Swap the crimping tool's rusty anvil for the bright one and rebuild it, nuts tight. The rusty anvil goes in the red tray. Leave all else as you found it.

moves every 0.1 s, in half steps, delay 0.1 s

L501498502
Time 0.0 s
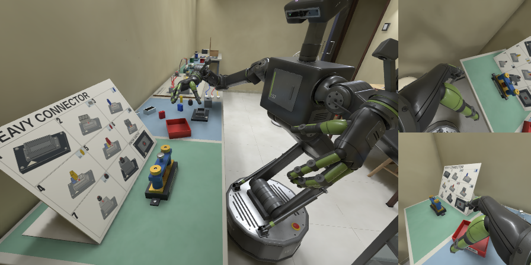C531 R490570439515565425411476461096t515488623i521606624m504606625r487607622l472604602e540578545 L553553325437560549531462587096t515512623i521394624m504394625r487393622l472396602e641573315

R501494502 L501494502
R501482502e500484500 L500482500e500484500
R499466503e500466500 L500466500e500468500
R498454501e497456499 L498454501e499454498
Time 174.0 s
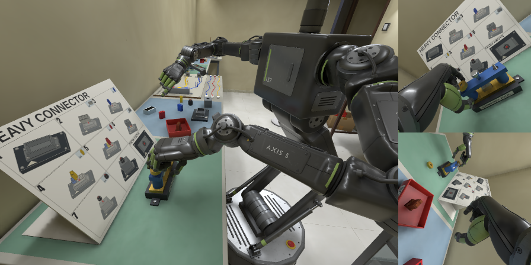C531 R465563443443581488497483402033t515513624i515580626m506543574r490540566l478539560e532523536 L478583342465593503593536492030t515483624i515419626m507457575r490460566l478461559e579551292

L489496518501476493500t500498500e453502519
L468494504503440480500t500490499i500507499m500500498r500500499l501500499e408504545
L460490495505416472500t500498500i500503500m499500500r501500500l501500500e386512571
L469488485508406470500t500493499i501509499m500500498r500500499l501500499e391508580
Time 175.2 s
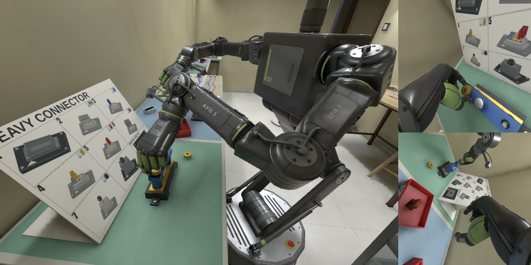C531 R465564444443581488497483402033t515513624i515580626m506543574r490540566l478539560e533523536 L473581340499600500556501583012t515472623i516434624m506457568r490460561l479460555e546553315

L503498496500608500500t501487497i502512497m500500497l500500498
L503500496498618501500t500484496i502514497m500500497r500499498l500499498
L503500496498614501500t498484495i502514496r500499498e554474445
L501500497498604501500m500499498l500499499e537466456
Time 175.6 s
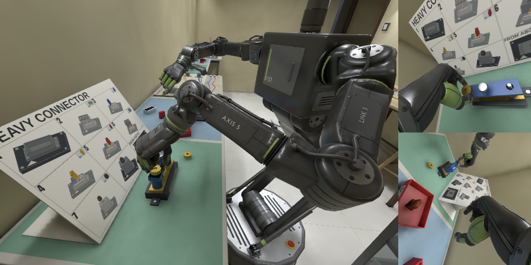C531 R465563443443581488497483402033t515513624i515580626m506543574r490540566l478539560e533523536 L474581340499600500598501520012t518472624i515434625m507457565r490459558l479460552e558551303

L501500497501592502500t496485496i503515496r499499498l500499499
L500500496501556502500
L500500496501520502500
Lt495484495m500499499r500498499
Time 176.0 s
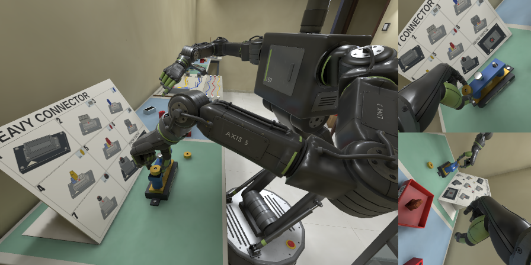C531 R465563444443581488497483402033t515513624i515580626m506543574r490540566l478539560e532523536 L474580340499600500594501467012t518473624i516435625m507456563r490458556l478459551e563546297

hold
L502500495500506500500
L502502495500536500500e496486497
L501502493497568499500
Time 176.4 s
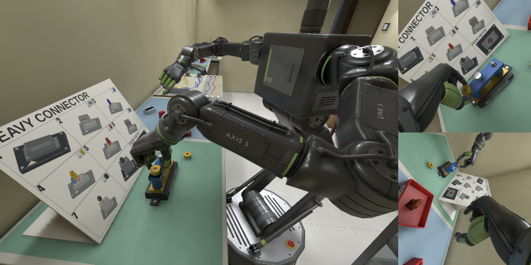C531 R465563444443581488497483402033t515513624i515580626m506543574r490540566l478539560e532523536 L474580340499600501592501462013t517472624i516435625m507455562r490457556l478459551e563546297

L498502492498586501500
L498502492498592501500t493485495
L498502492498588501500
L496502493500556500500
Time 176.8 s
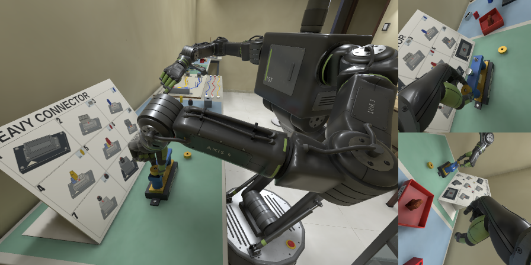C531 R465563444443581488497483402033t515513624i515580626m506543574r490540566l478539560e532523536 L474580340499600500552501414011t520471623i516435625m507455562r490457556l478459551e557544300

L495500496t489487496i502515495
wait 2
Lt493494498i501508498
Lt501500500i500500501
Lt500502500i500498500
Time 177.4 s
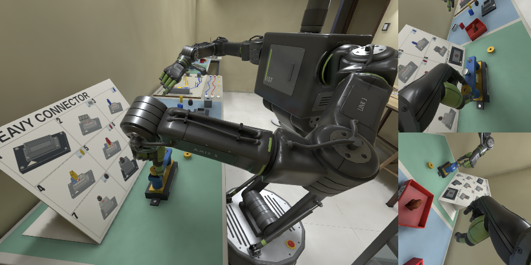C531 R465563444443581488497483402033t515513624i515580626m506543574r490540566l478539560e532523536 L474580340499600501537501407010t522470623i516435625m507455562r490457556l478459551e552543304

L497500495t499504500i501496500
Lt497505500i500496499
Lt498503500
Lt498502500m500501502r500501501l500501501
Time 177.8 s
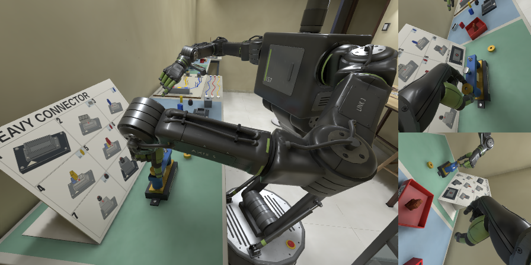C531 R465564443443581488497483402033t515513624i515580626m506543574r490540566l478539560e532523536 L473581340499600500537501407017t522474623i516430625m507455562r490457556l478459551e552543304

Lt496502501i499498501m500502506r500501502l501502503
Lt495503501m500502507r500502506l501502505
Lm500501507r500501504
L502488499t497502500m500500506r500501506
